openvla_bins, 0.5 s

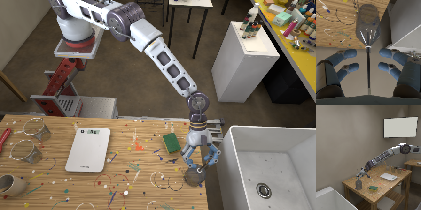R 165 232 667, 10 98 19, 98 -13 16, 46, tips 18 -31 131, 18 31 131, -18 31 131, -18 -31 131. Camera 832, 5 -58 -82

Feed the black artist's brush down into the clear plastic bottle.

126 117 131 128 128 128 94 128 128 128 128 128 128 128 128 128 128 128 128
